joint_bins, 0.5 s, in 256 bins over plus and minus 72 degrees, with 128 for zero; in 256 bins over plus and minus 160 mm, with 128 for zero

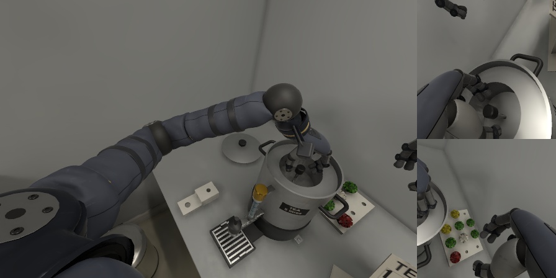R joints 127 57 -114 123 -101 64 -121, 499 -198 373, 0 0 -100, 99 17 0, 37, tips 15 21 124, 24 72 126, 6 73 125, -10 40 66, -21 39 60. L joints 62 21 -55 107 61 -82 11, 496 -27 278, 0 0 -100, -51 86 0, 47, tips 15 -16 124, 24 -78 125, 6 -78 125, -10 -41 66, -21 -39 59. Torso joints 720. Base. Camera 120 40 683, 61 35 -71, 50 -87 0

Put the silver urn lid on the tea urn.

128 128 128 128 128 128 128 98 128 128 128 128 128 128 128 128 128 128 128 128 128 128 128 139 132 137 123 136 119 131 125 128 128 128 128 128 128 128 128 128 128 128 128 128 128 128 128 128 128 128
